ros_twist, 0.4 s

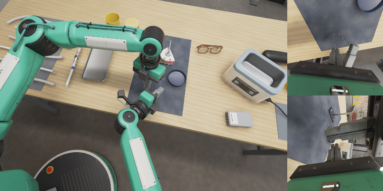R 702 230 884, 85 39 -36, 28 24 93, 1. L 658 267 892, -15 -23 -96, 54 -84 11, 0. Camera 527 34 1461, 17 33 -93, 91 -41 2

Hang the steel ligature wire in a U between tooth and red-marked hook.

right_twist: {linear: {x: 0.029, y: -0.018, z: 0.011}, angular: {x: 0.01, y: -0.03, z: 0.06}}
right_gripper: {position: 0.004}
left_twist: {linear: {x: 0.013, y: 0.017, z: 0.013}, angular: {x: -0.01, y: -0.05, z: -0.10}}
left_gripper: {position: 0.000}
